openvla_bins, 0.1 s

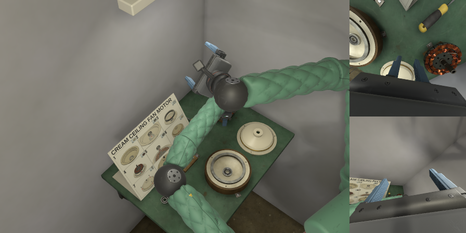R 74 -163 1088, -34 -51 79, 49 -81 -32, 110. L 239 18 1725, 4 61 79, 4 -80 61, 33. Camera 2392, -4 -60 -80

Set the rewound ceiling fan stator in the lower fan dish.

128 128 128 128 128 128 255 129 112 135 128 134 135 84
